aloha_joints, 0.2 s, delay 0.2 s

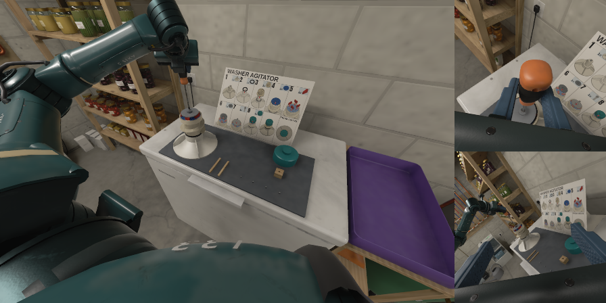R joints 132 98 -120 128 -25 33 -39, 401 -224 1224, 50 86 -7, 80 -49 -35, 110. L joints 97 68 -74 109 -132 97 66, 523 436 1195, 60 51 -62, 61 -79 -6, 33. Torso joints 423. Camera 101 38 1354, 63 34 -69, 47 -88 0
[1.689, 1.191, -1.298, 1.910, -2.296, 1.697, 1.159, 0.30, 2.298, 1.714, -2.094, 2.230, -0.443, 0.568, -0.680, 1.00, 0.423]

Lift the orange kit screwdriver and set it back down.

[1.672, 1.266, -1.278, 1.935, -2.232, 1.563, 1.032, 0.00, 2.299, 1.711, -2.094, 2.229, -0.442, 0.566, -0.679, 1.00, 0.422]
